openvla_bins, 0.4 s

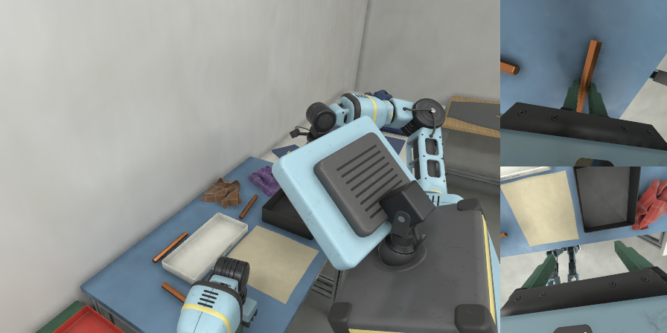R 203 38 1055, 1 86 50, 48 -44 76, 110. L -41 428 870, 1 87 50, 88 22 -41, 18. Base. Camera 821, -1 -86 -50

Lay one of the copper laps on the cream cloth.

128 128 128 128 128 128 255 128 118 122 128 128 128 28 128 128 128
